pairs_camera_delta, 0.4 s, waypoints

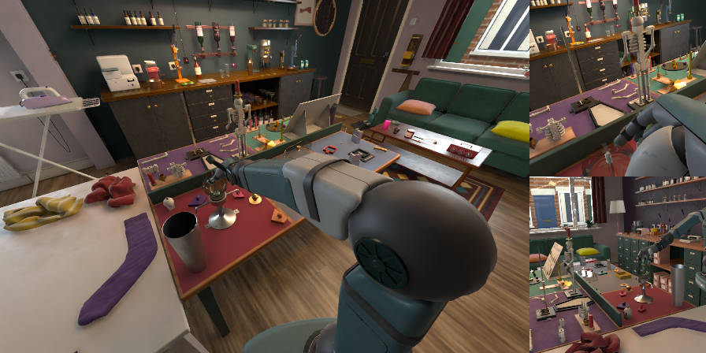R -183 -4 663, -75 39 54, 23 -60 76, 31, tips 14 15 124, 15 80 125, 6 43 69. Camera 1455, 0 -78 -62

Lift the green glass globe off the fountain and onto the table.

position x=+1 y=-51 z=-40 rotation rx=+0.0 ry=+0.6 rz=+0.1 grip=-14 thumb thumb_x=+2 thumb_y=+22 thumb_z=-4 index index_x=+2 index_y=-22 index_z=-4 middle middle_x=+0 middle_y=+0 middle_z=-5
